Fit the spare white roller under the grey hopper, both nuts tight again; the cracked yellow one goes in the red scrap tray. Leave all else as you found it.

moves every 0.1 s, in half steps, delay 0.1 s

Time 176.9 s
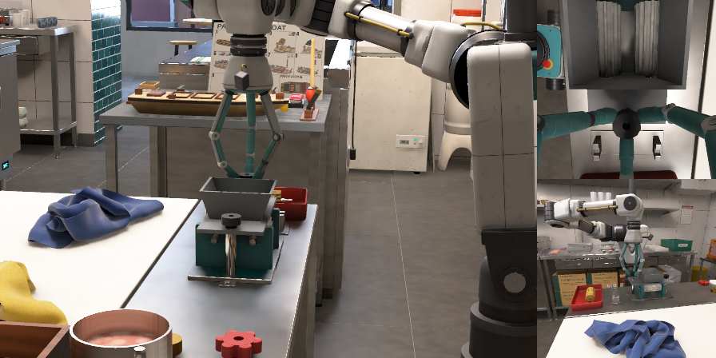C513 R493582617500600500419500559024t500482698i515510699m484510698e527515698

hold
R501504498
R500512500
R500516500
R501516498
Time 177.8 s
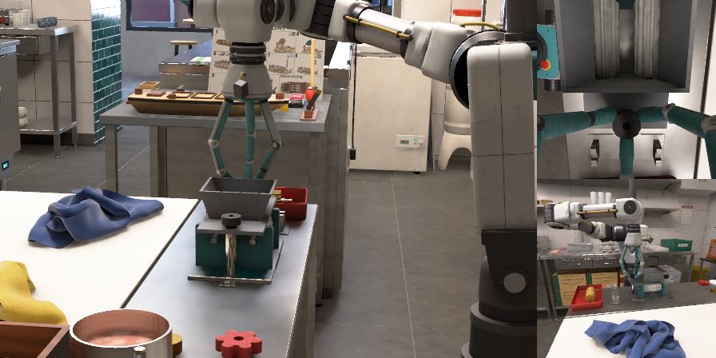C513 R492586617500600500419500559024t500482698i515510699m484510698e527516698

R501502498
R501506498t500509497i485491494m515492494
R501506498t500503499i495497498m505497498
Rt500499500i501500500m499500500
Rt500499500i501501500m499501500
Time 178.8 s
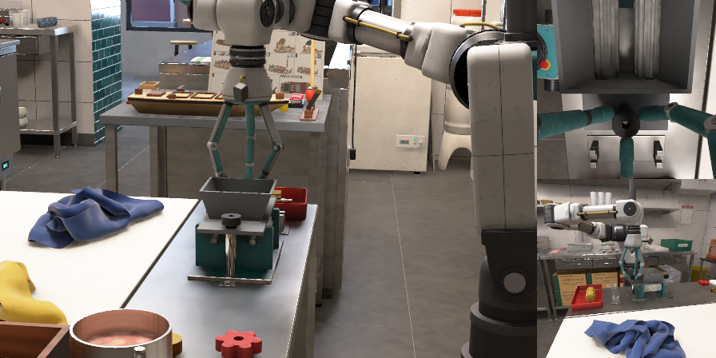C513 R492587617500600500419500559030t500478698i518511699m482511699e527517698

R502472497t500499500i502501500m498501500
R503472499t500498501
R501478498i502500501m499500501
R501486498m499500501
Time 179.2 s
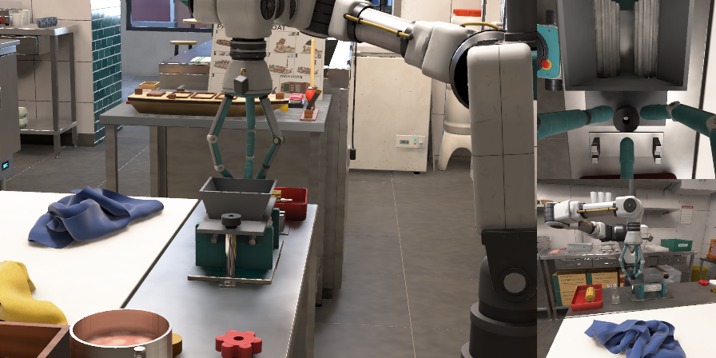C513 R492583617500600500419500559034t500477699i520512699m480512699e527516698

Ri501500500
Rt500502500i497499500m502499500
Rt500508500i492496500m507496500
Rt500512500i489494500m511494500
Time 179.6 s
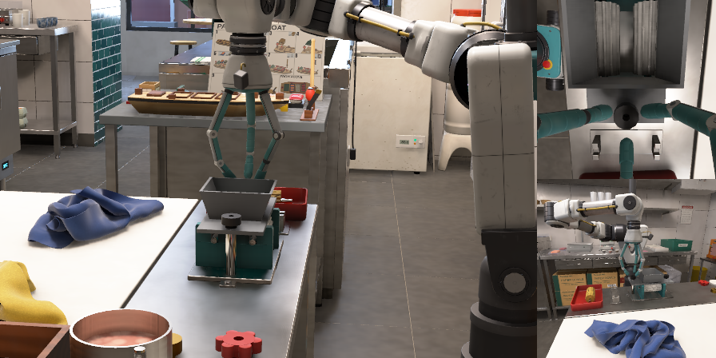C513 R492582617500600500419500559035t500477699i521512700m479512700e527515698

Rt500503500i496498499m504497499
Rt500508497i489494496m511493496
Rt500501500i499499500m501500500
Rt500507498i493496498m507496498
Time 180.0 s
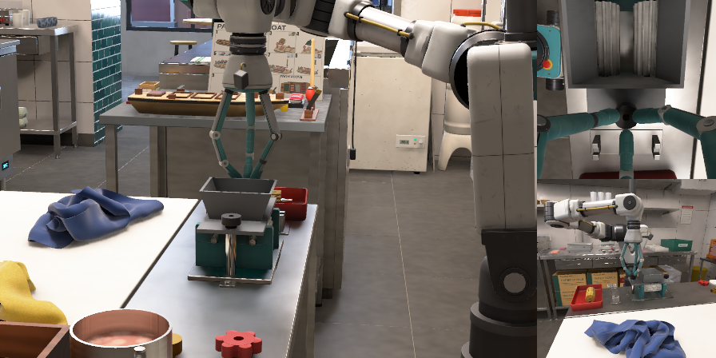C513 R492582617500600500419500559014t500486699i511507698m489506698e527515698

Rt500509497i489493496m511494496
Rt500498501i501501501m499501501
Rt500501500i496498499m504498499
R502498497500494500500t500496502i505503502m495503502
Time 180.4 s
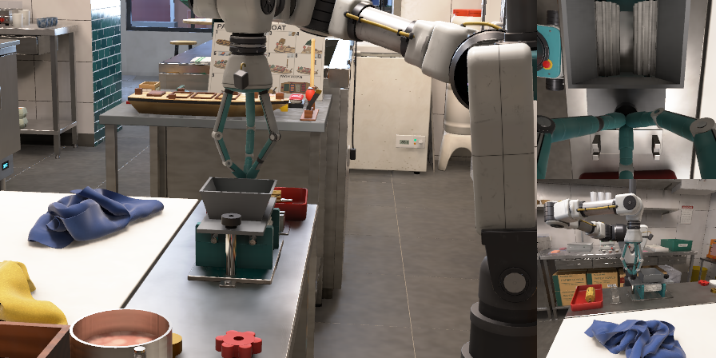C513 R492582617500600500419500559003t500491698i506503698m494504698e527515698

R502498497500458500500m496502502
R502498497500418500500e500512504
R501498498500388500500
R501498498500376500500
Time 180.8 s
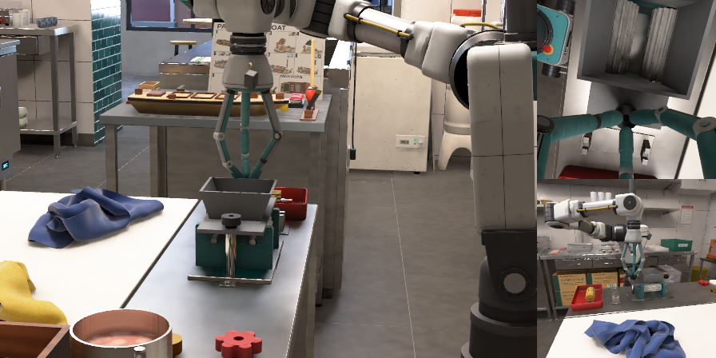C513 R492582617500600500406500535010t500489699i510505699m490505700e527516698

R501498498500374500500
R502498497500372500500e498520503
R502498497502372501500
R502498497502378501500
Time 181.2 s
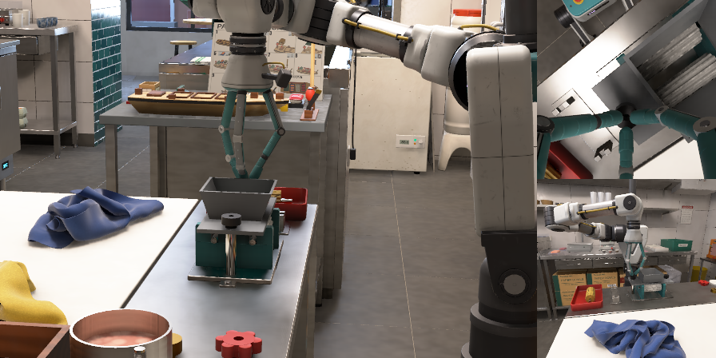C513 R492582617500600500407500463010t500489699i510505699m490505700e526519698

R502500497500412500500
hold
R501498498500484500500
hold
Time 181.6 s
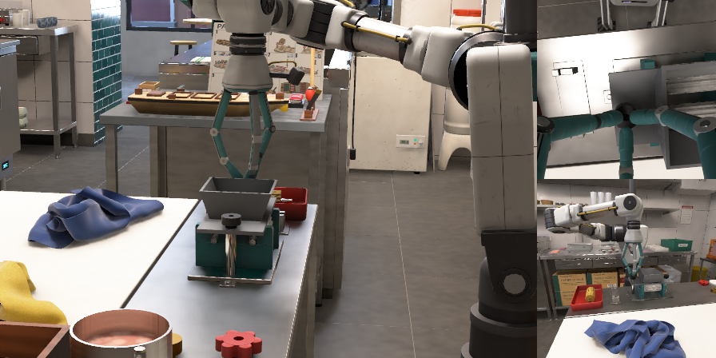C513 R492582617500600500434500425010t500489699i510505699m490505700e526521698

hold
hold
R504512497
R504522497
R504526497
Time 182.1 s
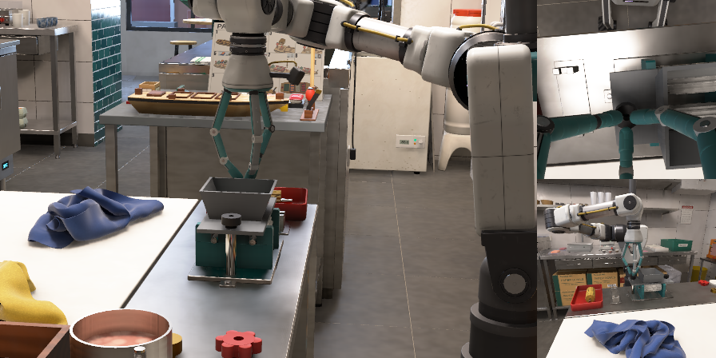C513 R492582617500600500435500424010t500489699i510505699m490505700e526522698

R501518498500508500500e504502505
R501516498501550498500i499500500m501500500
R501516498501598498500
R501516498501634498500
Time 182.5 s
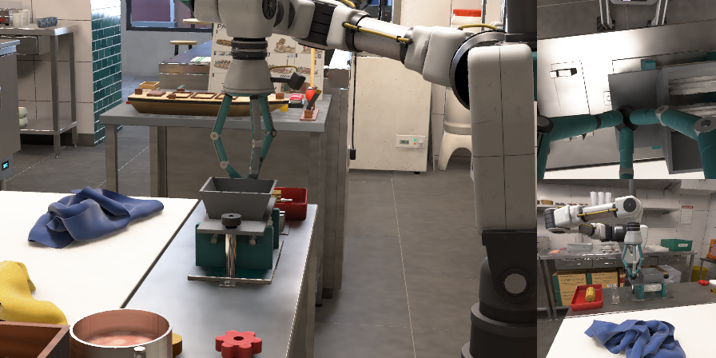C513 R492584617499600500429499429010t500489699i510505699m490506699e526521698

R501516498500650500500e505492503
R501516498500654500500e508490507
R501516498500656500500e507488504
R501516498500656500500e507488504
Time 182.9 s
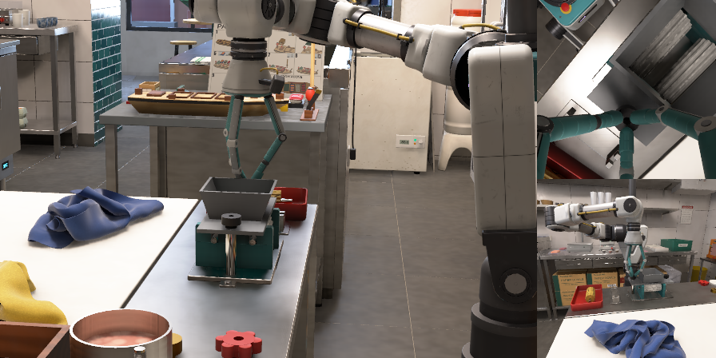C513 R492584617500600500400500501010t500489698i510505698m491506698e526519698

R501516498500656500500e507488504
R501516498500656500500e510488508
R501516498500656500500e507488504
R501516498500658500500e507488504
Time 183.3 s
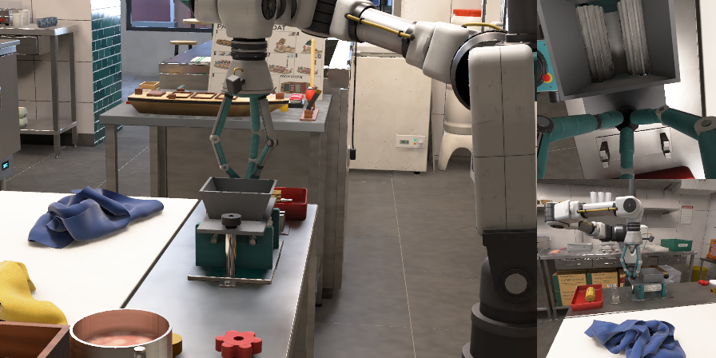C513 R492584617499600500438500579010t500489698i510506698m491506698e527515698

R501514498500658500500e508482502
R501514498500656500500e506486501
R501514498500656500500e508482502
R501514498500656500500e508482502
